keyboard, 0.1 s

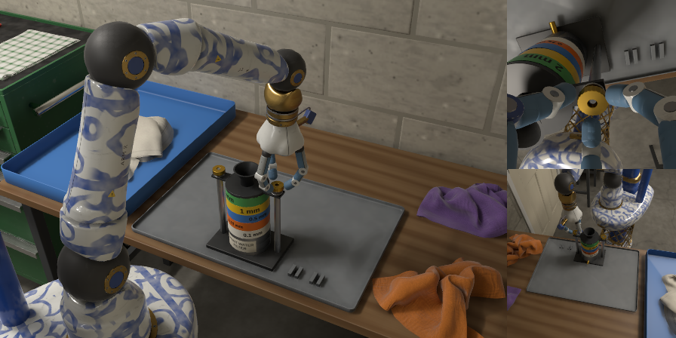R 28 704 943, -6 100 3, 30 5 -95, 30, tips 0 -23 147, 18 12 147, -20 11 146. Base. Camera 912, -2 58 81, 100 3 0

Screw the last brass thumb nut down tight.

> d1 r1 s1 i1 q12 z2
